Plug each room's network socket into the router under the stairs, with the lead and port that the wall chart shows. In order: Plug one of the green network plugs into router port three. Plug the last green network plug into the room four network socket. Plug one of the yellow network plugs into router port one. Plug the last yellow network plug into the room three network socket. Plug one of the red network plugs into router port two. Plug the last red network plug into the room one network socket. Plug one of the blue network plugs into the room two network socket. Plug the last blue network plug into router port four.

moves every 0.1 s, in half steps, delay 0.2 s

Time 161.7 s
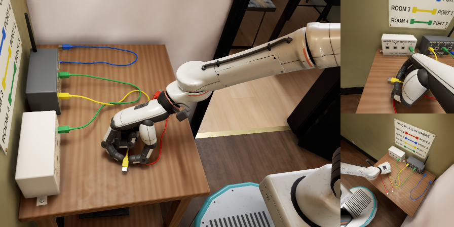C549 R498677351493587452402502517000t524550654i526582656m509562591r486559581l469558573e610556348

R490450497505524509500
R483464501505528506500
R477474503502530503500
R474486503501532502500
R470490504502534503500
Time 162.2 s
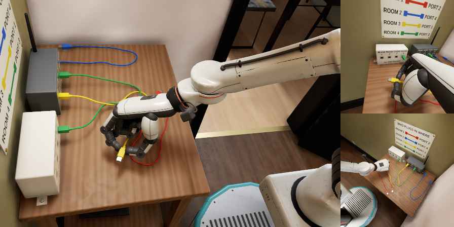C549 R495666352478588459407494537001t524550654i526582656m509564589r486560580l469559572e619552342

R470494504501534502500
R470494504501534502500
R467492503501534502500
R467492503501534502500
R467492503500534503500
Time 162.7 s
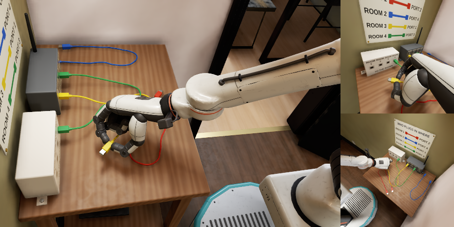C549 R485663354464588470425492566001t524550654i526582656m509564589r486560580l469559572e618552339

R468494502498534501500
R467492503498536501500
R467492503498536501500
R468496502500536503500
R468500502498536501500
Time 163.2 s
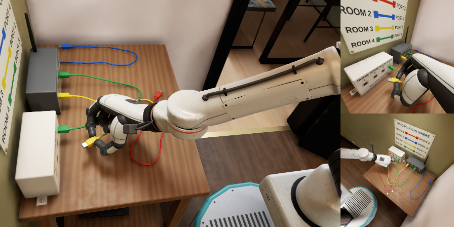C549 R476662356455587481448492585001t524550654i526582656m509564589r486560580l469559572e612554337

R472508499497534500500
R475516497499530498500
R479522496499524498500
R485522497499518498500
R492518496499512498500
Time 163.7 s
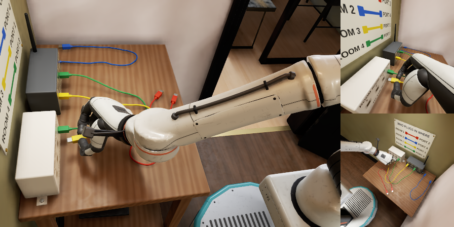C549 R468664356451587495479494598001t524550654i526582656m509564589r486560580l469559572e599559333

R496510498500508500500
hold
R500500500
R501498502500500500500
hold
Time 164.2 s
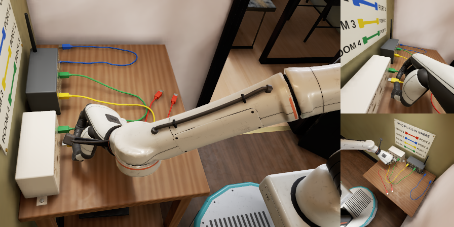C549 R465668356452588499489495599001t524550654i526582656m509564589r486560580l469559572e593563331

R503498500
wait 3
R500498500498500501500
R497496500497500502500
R496496501495500504500
R496498501494500505500
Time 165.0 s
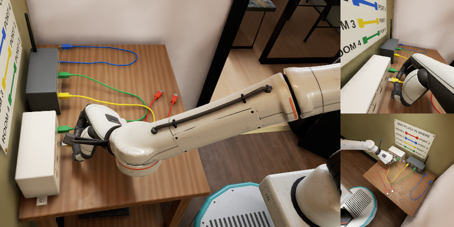C549 R465668356451587499490496599001t524550654i526582656m509564589r486560580l469559572e592563331

R496500501
R493498501
R492498499
R492498499
R493498498t502516493i503484492r500501499
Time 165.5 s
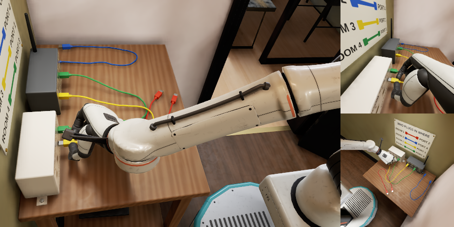C549 R462668356449586496490498599001t524550654i526582656m509564589r486560580l469559572e592563332

R493498498
R490498497
R489500496
R489500496
R486500496
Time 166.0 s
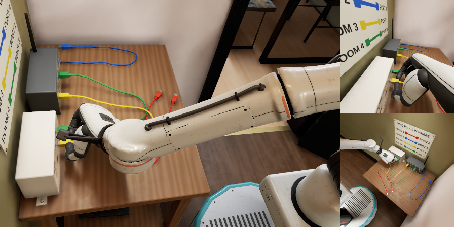C549 R461668355449586497490498600001t524551654i526582657m509564589r486561579l469559572e590564331

R482500494498498501500
R479502493
R479502493
R479502493
hold
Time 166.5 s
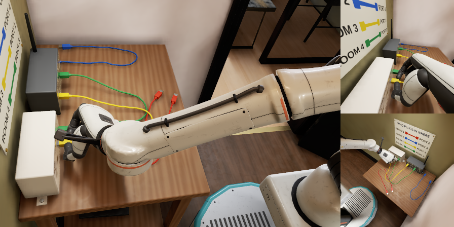C549 R460667355448586498493498600001t523550654i526582657m509564589r486561579l469559572e589565331

hold
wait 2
R493504498t502512495i502488494
R503504500t501503499i501497499
R504504499t500499500i500501500
Rt499498500i500502500
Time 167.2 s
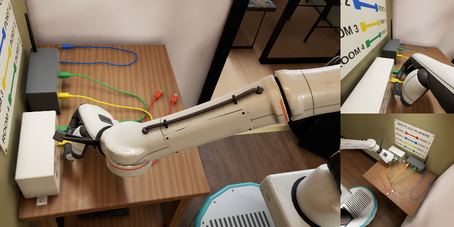C549 R460667355448585498492498600001t524550654i526582657m509564589r486561579l469559572e590564331

Rt499498500i500502500
Rt499498500i499502500
R501502502
R505502503499494498500i500502500
R512500506499490498500i500502500
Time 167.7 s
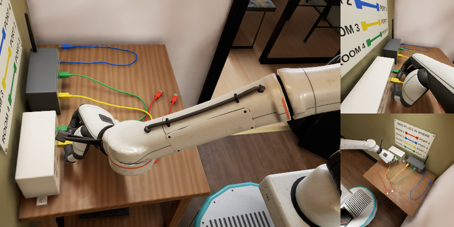C549 R460668355449586497490498600005t523547655i525584656m509564589r486561579l469559572e590564331

R516500508498490497500
R516498508498490497500i499502500
R515496506499490498500m500499502r500499501l500499501
R515496506499490498500t501500499m500499507r500500505l501497504
R510496503t501500500m500499508r500498505l501497508
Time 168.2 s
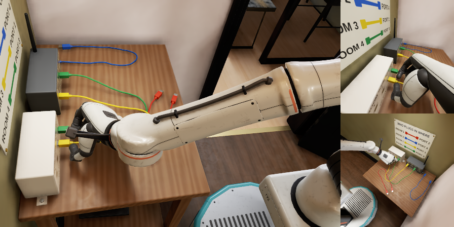C549 R463668356451587492482499598007t523547655i525586656m509564589r486561579l469559572e593562333

Ri500499500m499500509r500497509l501497507
Rm499500508r500499506l501500503
Rm500500503r500500505l501500502
Rm500500503r500500503l501500502
Rm500500503r500500503
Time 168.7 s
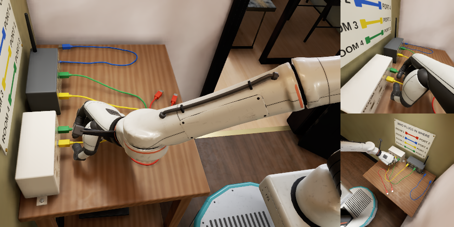C549 R465668356452587490479500598006t524547655i525587657m509562601r486558589l469556580e596561334

Rt500503500i500497500m500500504r500499503l500500504
Rt500505500i500495500m500500503l500500503
hold
Rt500504500i500495500
Rt500498500i500499500
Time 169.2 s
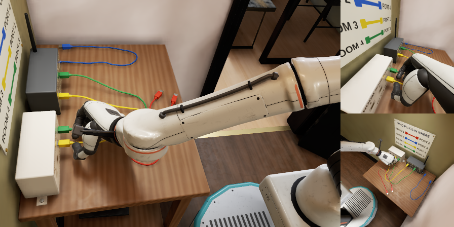C549 R465668356452587490479500598001t524550655i525583657m509562605r486557593l469555585e596561334

Rt501502498i501496498m500500499r500500499l501500499
Rt500501500i500499500m499500500r500500501l501500500
Rt501503499i501497499r499500500l501500499
Rt501506498i501494497m500500496r500501497l500501497
Rt500501500i499500500m500500501r500500501l500500501
Rt500501500i500499500m500500501r501500500l500500501
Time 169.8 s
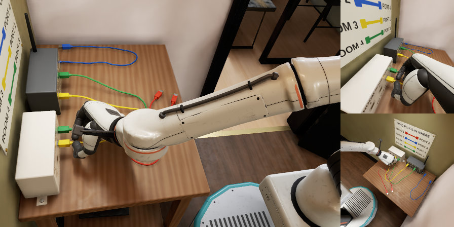C549 R465668356452587490479500598000t525553654i526580657m509562605r486557594l470555584e596561334

Rt499498502i499503502m500500503r500500502
hold
R497498500
R494498499
R492498499
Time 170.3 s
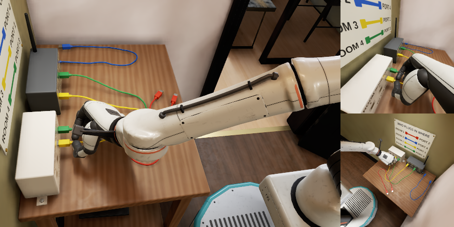C549 R465668356452587490479500598000t524554655i526580657m509561605r486557594l470556585e596561334

R492498499
R490496497
R489496496
R486498496t503500500
R486498496i501500500m499500500
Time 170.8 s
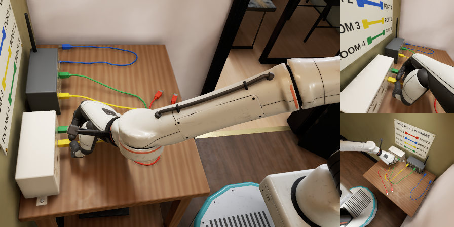C549 R462668356452587490479500598000t521554654i526580657m509561605r486557594l470556585e594562334

Rt506499502
Rt507499502
hold
Rt505501500i500497498m501500499r500500499l500500499
Rt505502500i500496498m501500497r500500497l501500497
R499498498t505500500i500498499r500500498l501500498
R508498501t504496501i499503500m500501500r499500500l501500500
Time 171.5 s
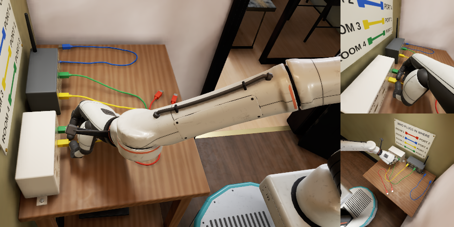C549 R462667356452587490479500598000t520554653i526580656m509562604r486557593l470556584e593562333

R507498499t504494501i499506500m500500503r500500502l500500502
R504498499t502493501r500500502
hold
hold
Rt500500501
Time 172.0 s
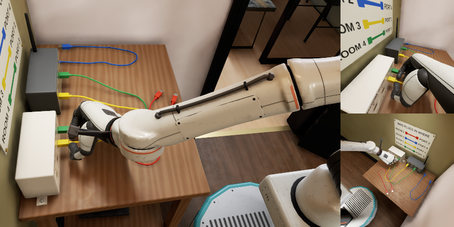C549 R463668356452587490479500598004t525548654i525585656m509562606r486557593l470556584e594562333

hold
R503494500t499496500i499505500
R504490502t500493500i499508500
R507482502500502500500
R511474504500506500500t500496500
R515472506500510500500
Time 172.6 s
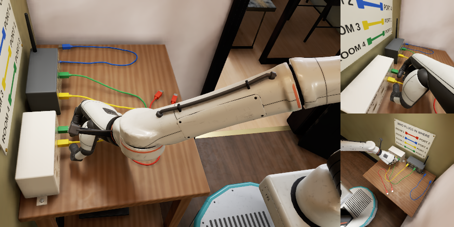C549 R463666356452587490479500598013t524542655i525591656m509562606r486557593l470556584e595561334

R523474513500516500500
R526482520498524501500
R531492526500532500500
R532502531500536500500
R533504532500536500500
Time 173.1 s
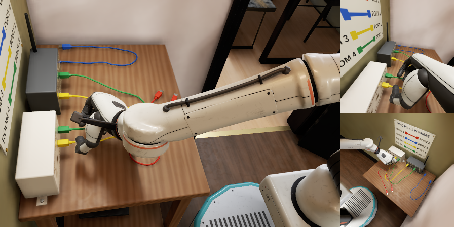C549 R468660360450587497495500600017t524539655i524594656m509562606r486557593l470556584e598559333

R534506534500538500500
R534504534500538500500
R532504534500538500500
R532506534500538500500
R533506535499540498500
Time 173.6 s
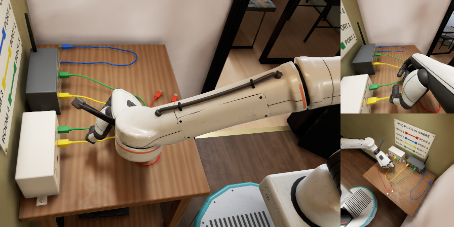C549 R478661371452586516532501595017t524539655i524594656m509562606r486557593l470556584e595561332

R533506535499540498500
R533506535502538499500
R533506535502538499500
R533504535500538500500
R530504535500538500500
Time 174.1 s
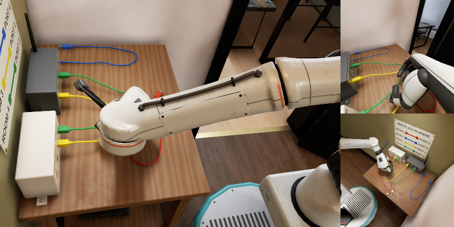C549 R486663379460587530561501579017t524539655i524594656m509562606r486557593l470556584e589565333

R531504536500538500500
R531506536500538500500
R531504536500538500500
R531504536500538500500
R530504535500538500500
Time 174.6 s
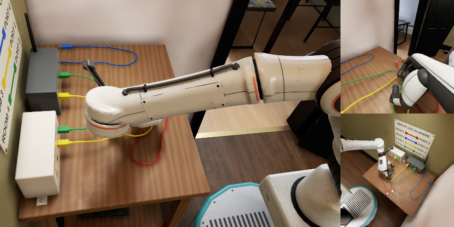C549 R495664390473587542585501553017t524539655i524594656m509562606r486557593l470556584e583569337

R528504536500538500500
R530504538500538500500
R531504536500538500500
R531504536500538500500
R530506538500538500500
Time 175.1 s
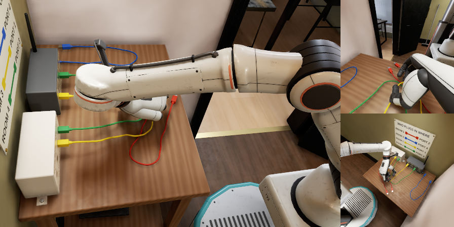C549 R505666401491587549599502515017t524539655i524594656m509562606r486557593l470556584e575577345

R530506538500536500500
R530504538500536500500
R528508536500536500500
R525516531500538500500
R519526524500534500500
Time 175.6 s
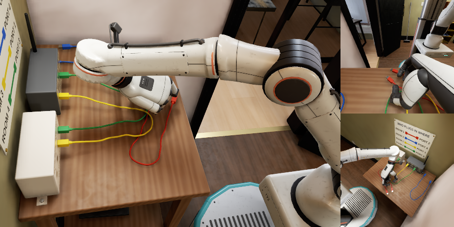C549 R513667410506587549599502484017t524539655i524594656m509562606r486557593l470556584e571583352

R512532516500528500500
R506530508500522500500
R502524503500514500500
R501514502501508502500
R502504499
